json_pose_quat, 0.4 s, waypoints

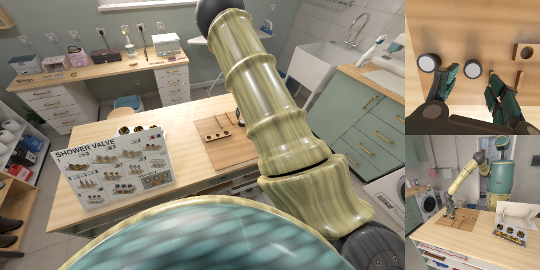R 746 -470 947, 1 0 -100, 21 98 1, 66. Base. Head -16 50. Camera 125 -21 1615, 61 -17 -77, -27 -96 0
{"arm": {"position": [0.746, -0.470, 0.947], "rotation": [0.007, 0.106, 0.994, 0.002], "gripper": 0.066}, "base": [0.000, 0.000, 0.000], "head": [-0.277, 0.877]}

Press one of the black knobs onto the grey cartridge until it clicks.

{"arm": {"position": [0.745, -0.472, 0.945], "rotation": [0.005, 0.105, 0.994, -0.003]}}
